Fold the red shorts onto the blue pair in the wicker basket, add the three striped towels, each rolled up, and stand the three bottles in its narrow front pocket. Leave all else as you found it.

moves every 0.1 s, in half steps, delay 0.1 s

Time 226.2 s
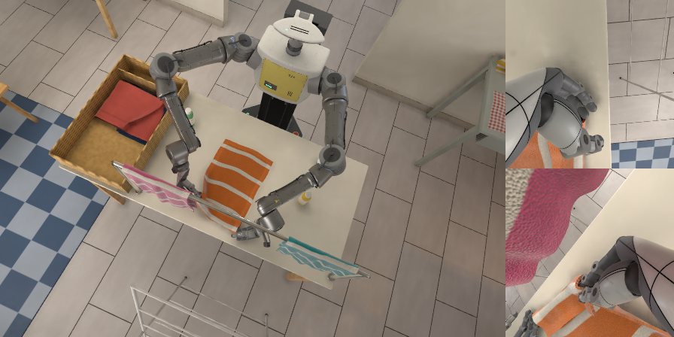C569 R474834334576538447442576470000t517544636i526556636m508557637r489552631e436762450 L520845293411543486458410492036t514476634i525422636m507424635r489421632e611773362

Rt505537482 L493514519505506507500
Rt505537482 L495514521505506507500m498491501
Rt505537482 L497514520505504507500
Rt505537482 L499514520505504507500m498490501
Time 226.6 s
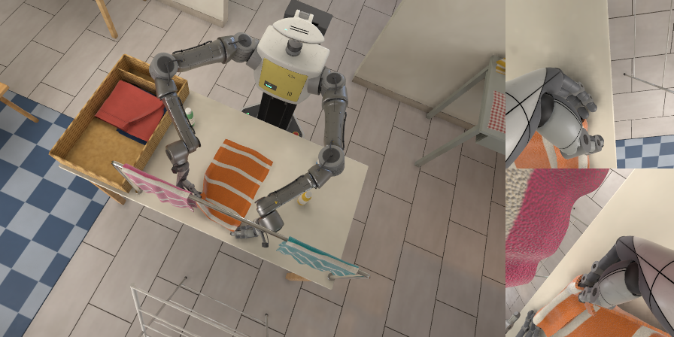C569 R474834334576538447442576470000t517544636i526556636m508557637r489552631e436762451 L519845296410542491459409491036t514476634i525422636m507424635r489421632e611774362

Rt505537482 L499514520505506505500
Rt505537482 L499514520505508505500
Rt505537482 L499512520505508505500m498489500
Rt505537482 L501512518505506505500
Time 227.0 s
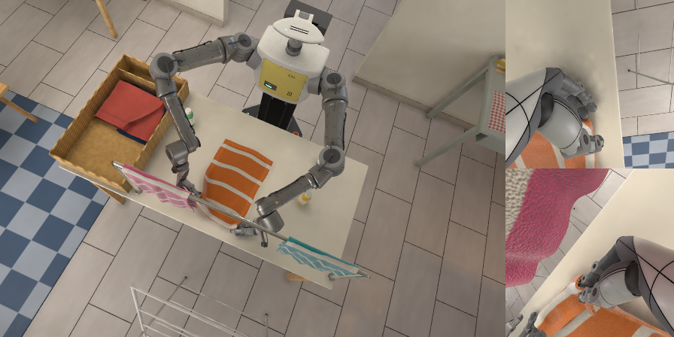C569 R474834334576538447442576470000t517544636i526556636m508557637r489552631e436762451 L518845298409542497458410491036t514476634i525422636m506424635r489421632e612775361

Rt505537482 L501510518505506505500
Rt505537482 L502510516505506505500m498488501
Rt505537482 L502510514505506505500
Rt505537482 Lm499489501
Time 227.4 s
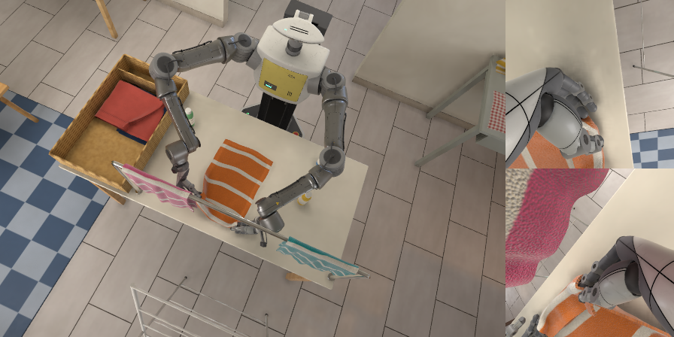C569 R474834334576538447442576470000t517544636i526556636m508557637r489552631e436762451 L519845301409542502458410490037t514476634i525422636m506423635r489421632e612776361

Rt505537482
Rt505537482
Rt505537482
Rt505537482 Lm500489501
Rt505537482 L503510508m500489502
Rt505537482 L505510509499496504500e502500498
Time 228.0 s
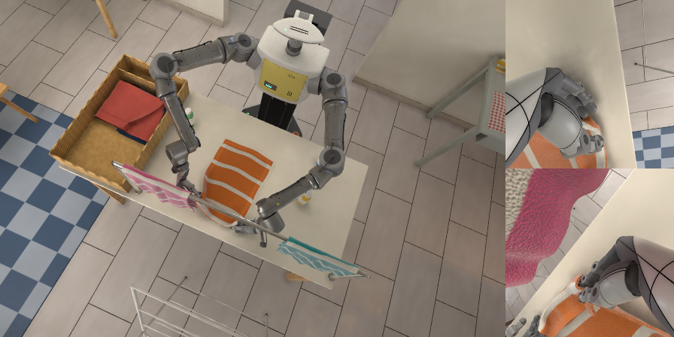C569 R474834334576538447442576470000t517544636i526556636m508557637r489552631e436762451 L519845301409541504458410490037t514476634i525422636m506422635r489421632e612776361

Rt505537482 L507508511499490504500e514492500
Rt505537482 L510506514499484504500
Rt505537482 L512504514499482504500
Rt505537482 L512500512504484503500
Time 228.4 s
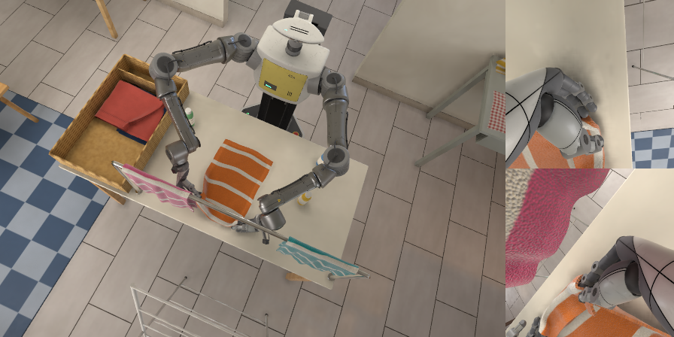C569 R474834334576538447442576470000t517544636i526556636m508557637r489552631e436762451 L520845302409540494461409488038t514476634i525422636m506422636r489421632e617771361

Rt505537482 L510498512508486503500
Rt505537482 L510496512508488503500m500492500
Rt505537482 L508494511508490501500m500494500
Rt505537482 L507492511508492501500m500496500
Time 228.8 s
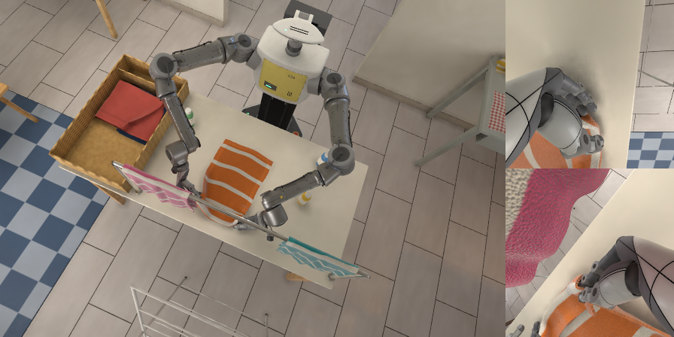C569 R474834334576538447442576470000t517544636i526556636m508557637r489552631e436762451 L522844304409540487464409479041t514476634i525422636m506416636r489421632e620768362

Rt505537482 L505494507506494501500m500499500
Rt505537482 Lm500503500
Rt505537482 L502496502m500507500
Rt505537482 Lm500507499
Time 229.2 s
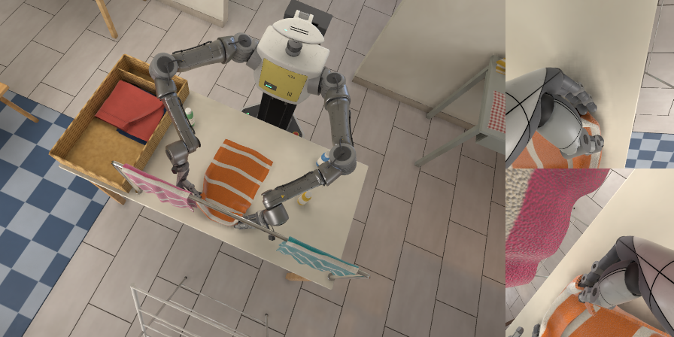C569 R474834334576538447442576470000t517544636i526556636m508557637r489552631e436762451 L522843304409540486464410475040t514476634i525422636m506418636r489421632e620767362

Rt505537482
Rt505537482
Rt505537482
Rt505537482 L501498504
R505498511502500500500t505537482 L503494510498504500500
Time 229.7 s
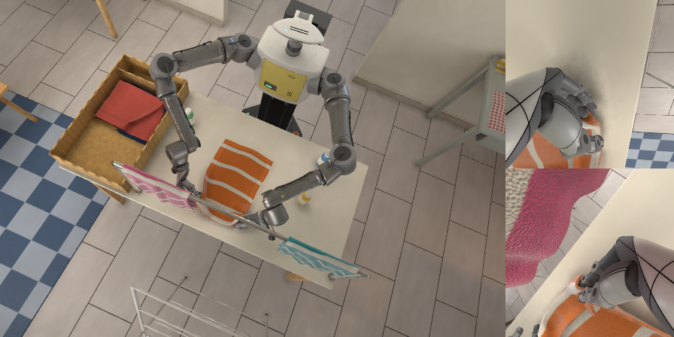C569 R474834334576538447442576470000t517544636i526556636m508557637r489552631e436762451 L522843304409540486464410476038t514476634i525422636m506422635r489421632e620767362

R509498520506500501500t505537482 L506488517494510497500
R516496531510500501500t505537482 L508480527493516493500
R521494539514500502500t505537482 L510476540493522491500
R524494546518498503500t505537482 L510474544491526491500
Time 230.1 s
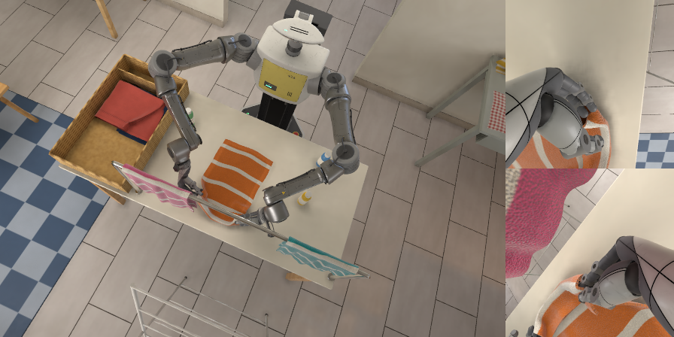C569 R476834340576542450441577476000t517544636i526556636m508557637r489552631e435759453 L524840310410543494458411484037t514476634i525422636m506422635r489421632e623763362

R524494544518498503500t505537482e506476503 L510472542491526491500
R524496544518500503500t505537482 L510474542491526491500e503474507
R524494544518500503500t505537482 L510474542491526491500
R522494544518498503500t505537482 L510474544491526491500
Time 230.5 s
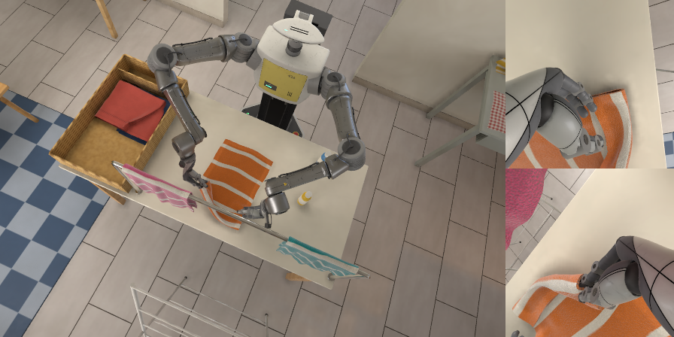C569 R481833349575549456440579487000t517544636i526556636m508557637r489552631e436753455 L526834320414550508450413500037t514476634i525422636m506422635r489421632e626756364

R522496544518498503500t505537482 L510472544491526491500
R519496537516498502500t505537482 L509476536493522493500
R514496526512498502500t505537482 L507484525495518493500
R510498516t505537482 L502492514
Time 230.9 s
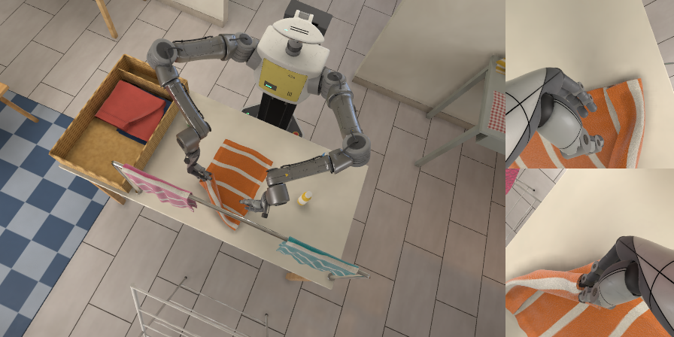C569 R485833357574555462439579495000t517544636i526556636m508557637r489552631e436750457 L528830328419556519446417513037t514476634i525422636m506422635r489421632e628751365

R505498507502500500500t505537482
R502498502t505537482
Rt505537482 L502498502
Rt505537482
Rt505537482
Rt505537482
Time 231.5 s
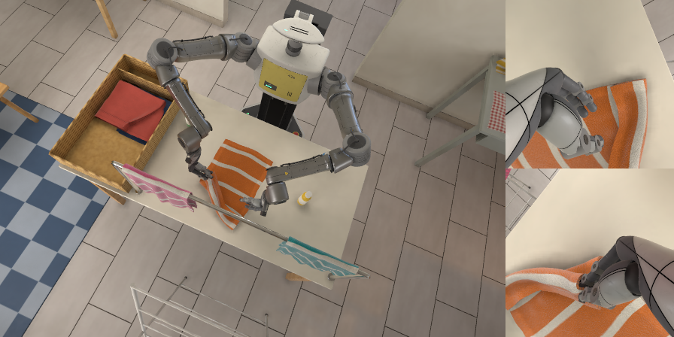C569 R485833358574555463439579496000t517544636i526556636m508557637r489552631e436750457 L528830328420556520446417514037t514476634i525422636m506422635r489421632e628751366

Rt505537482 L502498502 B495500500
Rt505537482 B488500500
Rt505537482 B479500500
R503494507t505537482 B470500500
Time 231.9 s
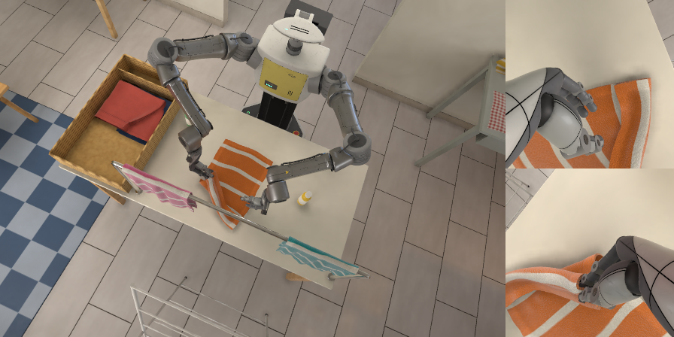C569 R487833362574555463439579496000t517544636i526556636m508557637r489552631e438750462 L530830333420556520446417514037t514476634i525422636m506422635r489421632e630751370

Rt505537482 B462500500
Rt505537482 B455499500
Rt505537482 B449499500
Rt505537482 B443500500
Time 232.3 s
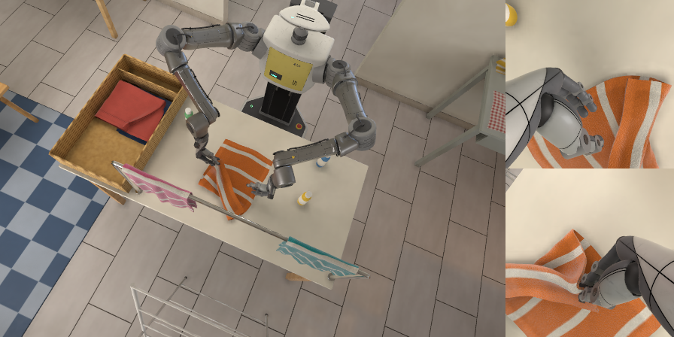C569 R494833380574555463439579496000t517544636i526556636m508557637r489552631e445750480 L537830351420556520446417514037t514476634i525422636m506422635r489421632e637751388

Rt505537482 B438500500
Rt505537482 B435499500
Rt505537482 B433499500
Rt505537482 B432500500
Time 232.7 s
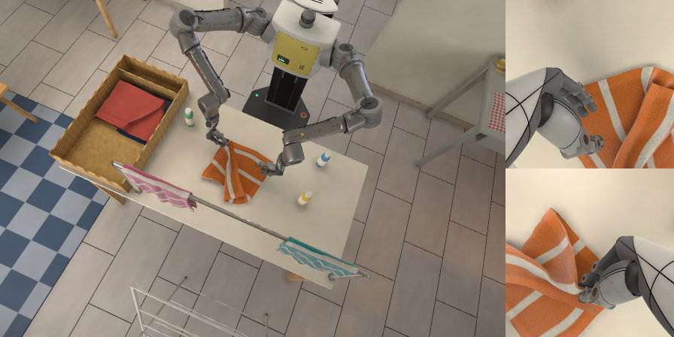C569 R505833407574555463439579496000t517544636i526556636m508557637r489552631e456750506 L548830378420556520446417514037t514476634i525422636m506422635r489421632e648751415

Rt505537482 B432500500
Rt505537482 B433500500
Rt505537482 B435499500
Rt505537482 B438499500
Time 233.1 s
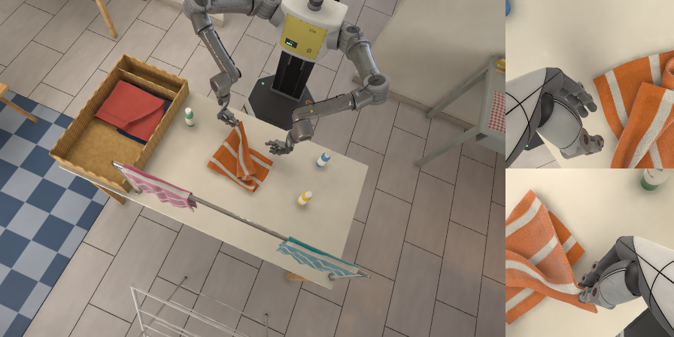C569 R517833435574555463439579496000t517544636i526556636m508557637r489552631e468750533 L559830405420556520446417514037t514476634i525422636m506422635r489421632e659751442

Rt505537482 B443500500
Rt505537482 B449500500
Rt505537482 B455500500
Rt505537482 B462500500
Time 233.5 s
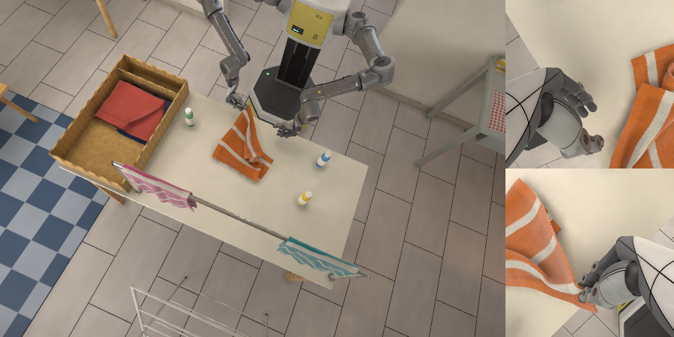C569 R525833456574555463439579496000t517544636i526556636m508557637r489552631e476750554 L568830426420556520446417514037t514476634i525422636m506422635r489421632e667751463

Rt505537482 B470499500
Rt505537482 B479499501
Rt505537482 B488500500
Rt505537482
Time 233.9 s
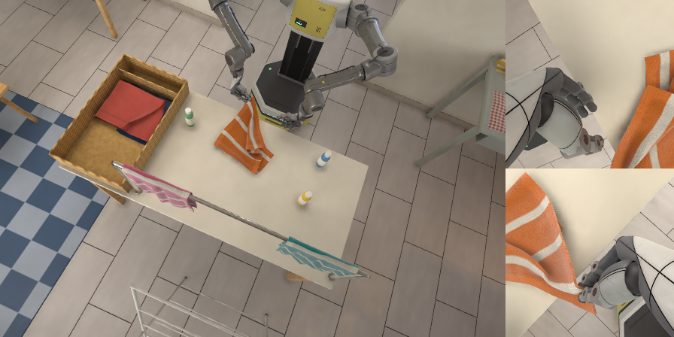C569 R529833465574555463439579495000t517544636i526556636m508557637r489552631e480750563 L572829436420556520446417514037t514476634i525422636m506422635r489421632e671751473

Rt505537482
Rt505537482
Rt505537482
Rt505537482
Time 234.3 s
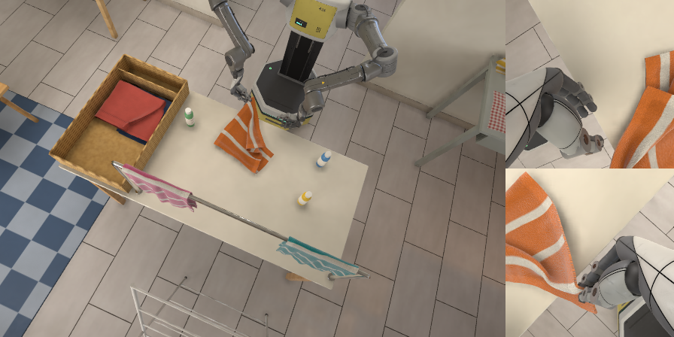C569 R529833465574555463439579496000t517544636i526556636m508557637r489552631e480750564 L571830435420556520446417514037t514476634i525422636m506422635r489421632e671751473

Rt505537482
Rt505537482
Rt505537482
Rt505537482
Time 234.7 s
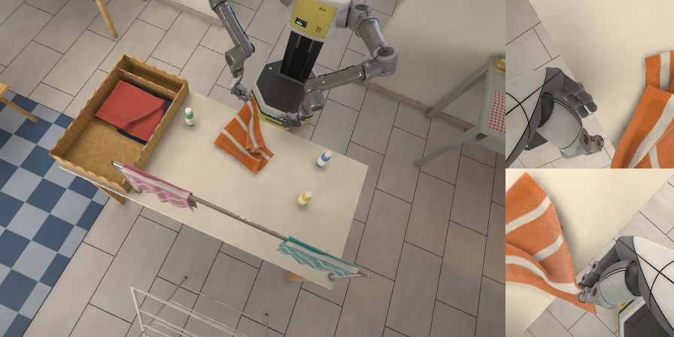C569 R529833465574555463439579496000t517544636i526556636m508557637r489552631e480750564 L571830435420556520446417514037t514476634i525422636m506422635r489421632e671751473

Rt505537482
R502500502t505537482 L498498500
R503506505t505537482 L491498495498498498500
R505514507502500502500t505537482 L479500491499494496500
R507522509t505537482 L466502485497492493500
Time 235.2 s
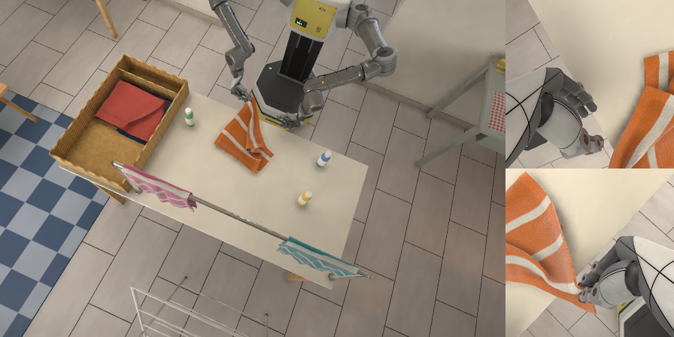C569 R529834465574556463439579496000t517544636i526556636m508557637r489552631e480750563 L570830434420557519445418514037t514476634i525422636m506422635r489421632e668751473

R511528510502500502500t505537482 L458506480497490492500
R509530509501500504500t505537482 L454508479497490490500
R509528507501500504500t505537482 L454508481497490492500
R507528507t505537482 L456510484495488491500
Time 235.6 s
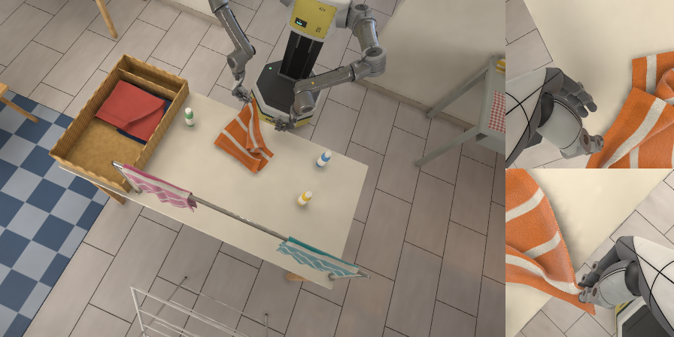C569 R531841467573558464437577497000t517544636i526556636m508557637r489552631e480753561 L560832430423563513438422511037t514476634i525422636m506422635r489421632e654754473

R507530507502500502500t505537482 L460512486497486492500
R507530507501500504500t505537482 L457516490497486493500
R507530505t505537482e509510481 L457522490497486493500
R506528503500500502500t505537482e507514483 L457524490497486493500
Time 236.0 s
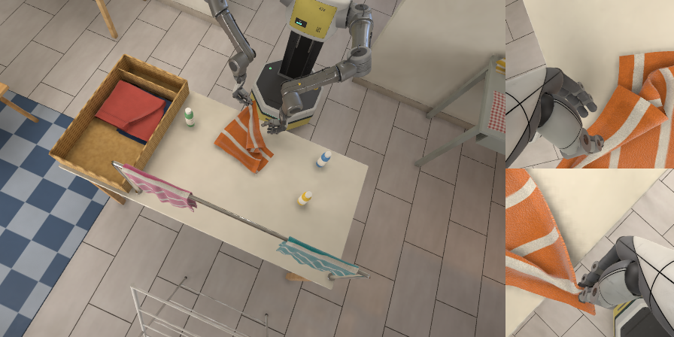C569 R532848468572560464435576498000t517544636i526556636m508557637r489552631e481755559 L551836426426567505433426506037t514476634i525422636m506422635r489421632e639758475

R504526503502502502500t505537482e504518484 L461522492497488493500
R503522505t505537482 L470520496499490496500
R504514503500500502500t505537482 L482514499498492498500
Rt505537482 L494506501
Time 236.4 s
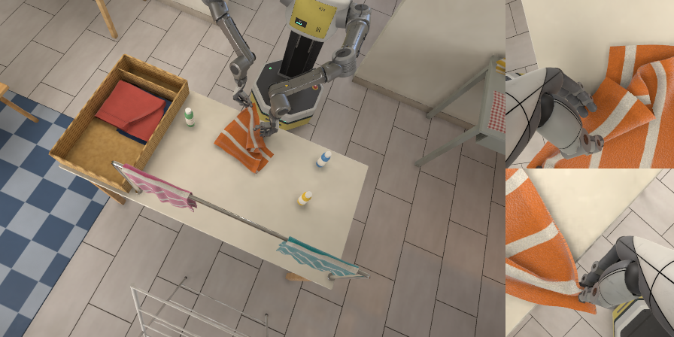C569 R532853468571561464434575499000t517544636i526556636m508557637r489552631e481758557 L542841424429571498429429501037t514476634i525422636m506422635r489421632e628764477

Rt505537482
Rt505537482
Rt505537482
Rt505537482
Rt505537482
Rt505537482
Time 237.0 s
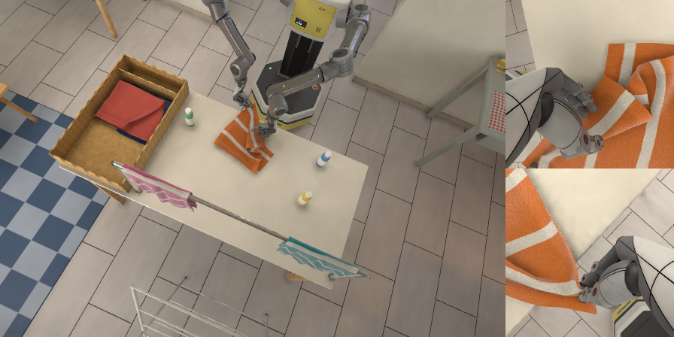C569 R532854468571561464434575498000t517544636i526556636m508557637r489552631e481758557 L542841423429571497429429500037t514476634i525422636m506422635r489421632e628764477

Rt505537482
Rt505537482
Rt505537482 L504498501
Rt505537482
Rt505537482 L504498503
Rt505537482 L504500503
Rt505537482 L504502503
Rt505537482 L504508503
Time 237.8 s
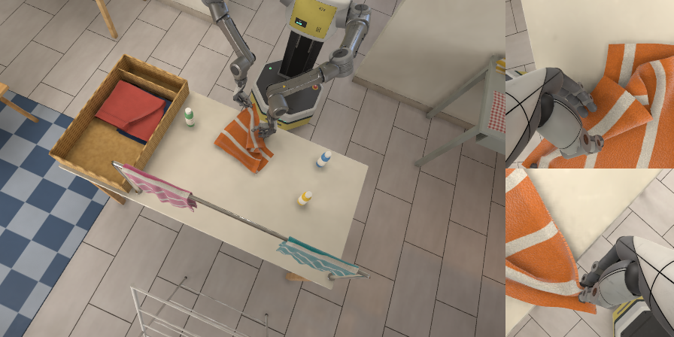C569 R532854468571561464434575498000t517544636i526556636m508557637r489552631e481758557 L542842423429571497429429500037t514476634i525422636m506422635r489421632e628764477

Rt505537482 L506512503
Rt505537482 L506514503
Rt505537482 L506514503500500500500
Rt505537482 L503512505
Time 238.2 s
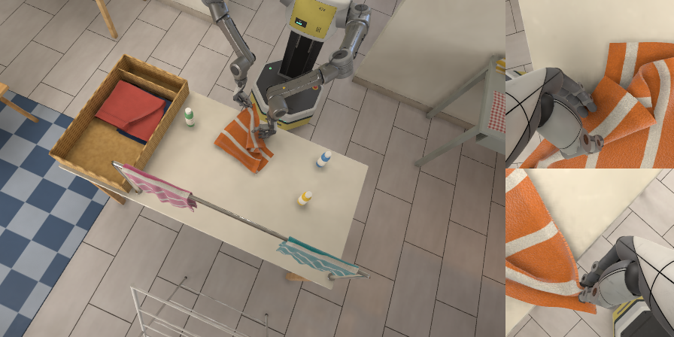C569 R532854468571561464434575498000t517544636i526556636m508557637r489552631e481758557 L543845424429571497429429500037t514476634i525422636m506422635r489421632e628766477

Rt505537482 L504508503
Rt505537482 L504504503
Rt505537482
Rt505537482
Rt505537482 Lm500499501
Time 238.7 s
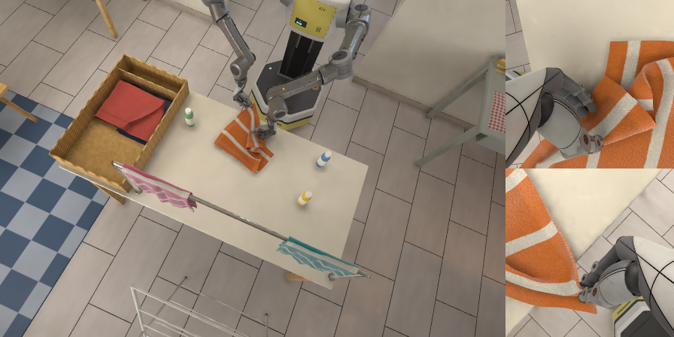C569 R532854468571561464434575498000t517544636i526556636m508557637r489552631e481758557 L543847424429571497429429500037t514476634i525423635m506423635r489421632e628767477

Rt505537482
Rt505537482 L507500505
Rt505537482 L513502506500502500500
Rt505537482 L521502509500504500500
Rt505537482 L527502512500506500500m501497501
Rt505537482 L531502512500506500500i499498500
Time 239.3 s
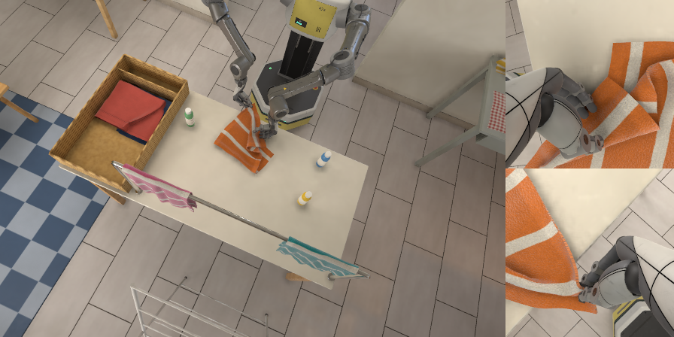C569 R532854468571561464434575498000t517544636i526556636m508557637r489552631e481758557 L546847425430571498429430502036t514476634i525424635m506425635r489422632e633764475

Rt505537482 L533502513500506500500m500495501
Rt505537482 L530502514502508500500m500495501
Rt505537482 L530502514502508500500m500494501
Rt505537482 L530502514500508500500i501497500m500494501
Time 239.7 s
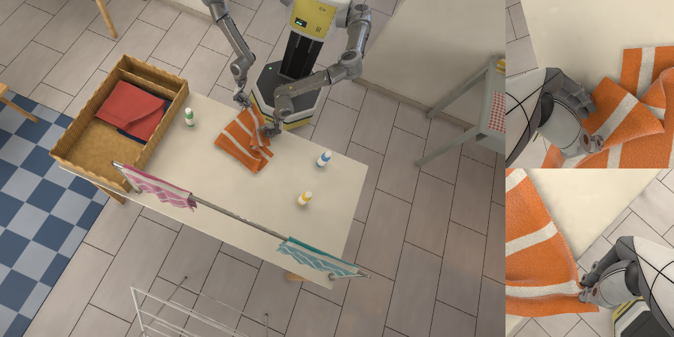C569 R532854468571561464434575498000t517544636i526556636m508557637r489552631e481758557 L551847428430571502429430505035t514476634i524424635m507425635r489422632e640762474

Rt505537482 L530502516500508500500m500493501
Rt505537482 L530502516500508500500i501497501
Rt505537482 L528502518502508500500m500492502r500500499
Rt505537482 L528502518502508500500i500497501
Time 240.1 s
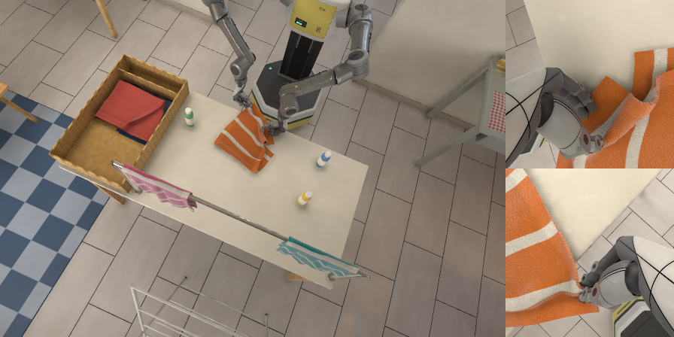C569 R532854468571561464434575498000t517544636i526556636m508557637r489552631e481758557 L557847431430571506430430510036t514476634i525423635m507425635r489422632e647759472

Rt505537482 L528502518500508500500m499492502
Rt505537482 L524502516500506500500r500500501
Rt505537482 L518504513502504502500m499492501
Rt505537482 L511504510502504500500
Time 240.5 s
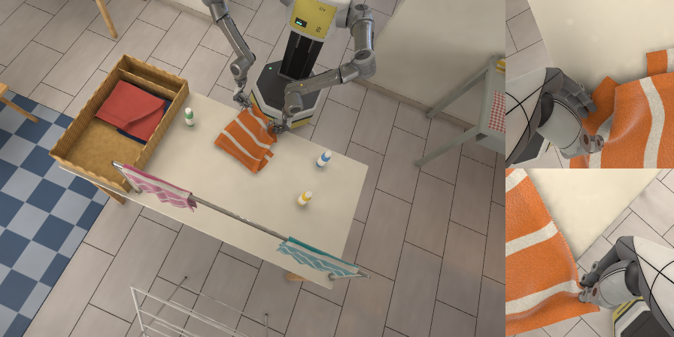C569 R532854468571561464434575498000t517544636i526556636m508557637r489552631e481758557 L562847435430571509430430513037t514476634i525422636m506423635r489422631e652757472

Rt505537482
Rt505537482 L504504503m500492502
R502500502t505537482 Lm500492502
Rt505537482 L502498502500500500500
